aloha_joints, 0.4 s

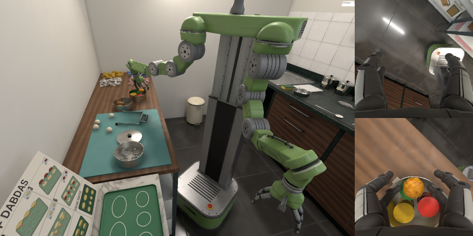R joints 90 43 22 23 126 102 -40, -11 -802 80, -37 -6 -93, -17 99 0, 86, tips 18 -51 147, 18 51 147, -18 38 147, -18 -38 147. L joints 44 -20 58 75 61 -149 106, 343 453 84, 0 0 -100, 0 -100 0, 126, tips 18 74 147, 18 -74 147, -18 -74 147, -18 74 147. Torso joints 712. Base. Camera 859 406 708, -63 -56 -54, -68 73 3
[0.773, -0.356, 1.010, 1.316, 1.058, -2.593, 1.856, 1.00, 0.018, 0.074, 0.147, 0.018, -0.074, 0.147, -0.018, -0.074, 0.147, -0.018, 0.074, 0.147, 1.567, 0.758, 0.384, 0.398, 2.202, 1.786, -0.700, 0.68, 0.018, -0.051, 0.147, 0.018, 0.051, 0.147, -0.018, 0.038, 0.147, -0.018, -0.038, 0.147, 0.712, 0.000, 0.000, 0.000]

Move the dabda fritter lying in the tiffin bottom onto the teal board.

[0.773, -0.356, 1.010, 1.316, 1.058, -2.593, 1.856, 1.00, 0.018, 0.074, 0.147, 0.018, -0.074, 0.147, -0.018, -0.074, 0.147, -0.018, 0.074, 0.147, 1.567, 0.759, 0.375, 0.399, 2.208, 1.775, -0.692, 0.68, 0.018, -0.051, 0.147, 0.018, 0.050, 0.147, -0.018, 0.033, 0.147, -0.018, -0.033, 0.147, 0.712, 0.000, 0.000, 0.000]
